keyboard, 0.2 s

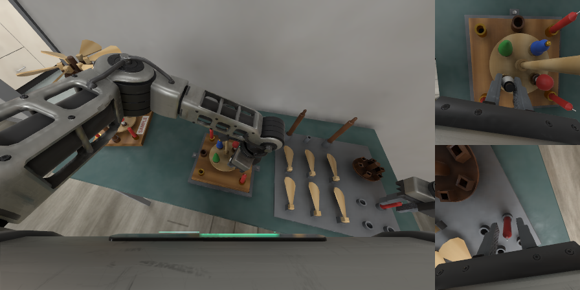R 545 479 90, 0 100 0, 86 0 -50, 34. L 54 451 229, -29 94 16, 46 -1 89, 22. Base. Head 0 57. Camera 1331, 0 84 55, 100 0 0

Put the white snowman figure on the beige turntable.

R> w1 x25 L> z12
